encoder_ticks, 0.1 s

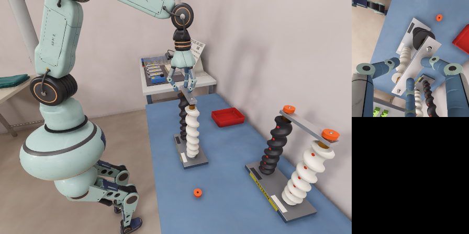R joints 32 18 90 4 66 -13, 420 -258 349, -3 0 -100, 94 -34 -3, 46, tips 0 -31 147, 27 15 146, -27 15 146. Torso joints 269. Base. Camera 78 -774 619, 41 72 -56, 84 -53 -7
2407,2256,3076,2090,2796,1903,46,0,-31,147,27,15,146,-27,15,146,269,0,0,2048

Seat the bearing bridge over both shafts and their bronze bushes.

2405,2239,3103,2093,2777,1903,46,0,-31,147,27,15,146,-27,15,146,269,0,0,2048
